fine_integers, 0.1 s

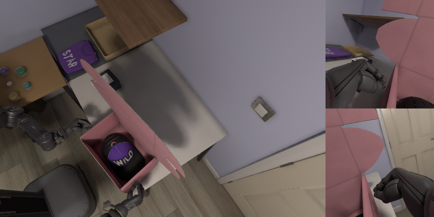R 603 -323 150, 55 69 -47, 82 -55 16, 0, tips 12 34 104, 19 40 105, 4 41 105, -11 42 102, -24 44 92. L 538 51 149, 74 -47 -47, -60 -79 -15, 0, tips 12 -35 104, 20 -42 105, 5 -42 105, -8 -35 50, -18 -34 46. Base. Camera 655 -450 1169, 22 34 -91, 84 -55 0
60319,-32349,15049,-20734,-12420,-13627,0,1206,3365,10393,1870,4046,10495,354,4090,10504,-1050,4205,10245,-2359,4412,9181,53792,5134,14898,23676,-9174,14893,0,1232,-3514,10421,1985,-4154,10506,488,-4156,10525,-817,-3491,5028,-1806,-3401,4568,0,0,0

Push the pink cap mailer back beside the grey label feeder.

60190,-31318,15044,-20732,-12378,-13587,0,1228,3749,10348,1767,4045,10494,358,4058,10490,-1052,4203,10247,-2347,4485,9181,53940,4166,14883,23757,-9090,14906,14,1263,-3896,10301,1890,-3890,10403,449,-4030,10480,-822,-3501,5019,-1780,-3408,4568,0,-6,0
